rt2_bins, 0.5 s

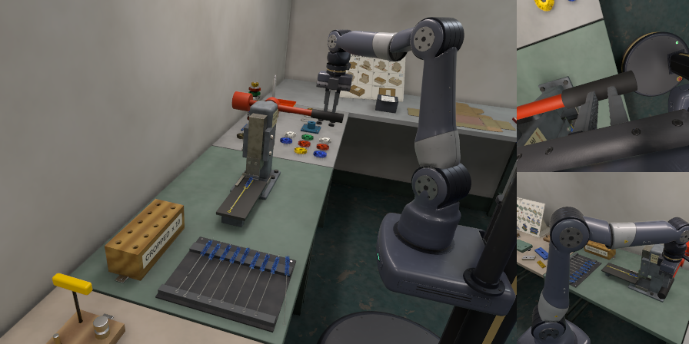R 388 -318 275, 1 0 -100, -100 4 -1, 17. Base. Camera 330 962 660, 20 -87 -46, -96 -26 6

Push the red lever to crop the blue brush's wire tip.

0 133 128 82 128 128 128 214 128 128 128
